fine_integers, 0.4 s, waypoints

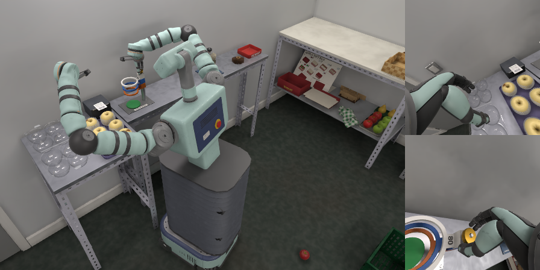R 563 -196 1060, 0 0 -100, 57 -82 0, 41, tips 13 13 104, 17 66 105, 3 66 105. L 469 305 1201, 0 -17 -99, -100 -1 0, 58, tips 12 -4 104, 18 -75 105, 3 -75 106. Base. Camera -575 878 1947, 40 -62 -67, -83 -56 1
56342,-19605,105954,-29934,-9452,-17,4092,1289,1270,10435,1728,6627,10526,311,6617,10506,46879,30464,120080,21376,-21273,1876,5825,1232,-384,10444,1773,-7465,10543,318,-7473,10551,0,0,0

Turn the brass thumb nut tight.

56121,-19647,106076,-28909,-12268,28,1836,1290,2232,10444,1727,5653,10534,312,5686,10515,46803,30425,120123,21383,-21283,1876,5821,1263,-434,10442,1753,-7437,10524,322,-7413,10547,14,11,-2
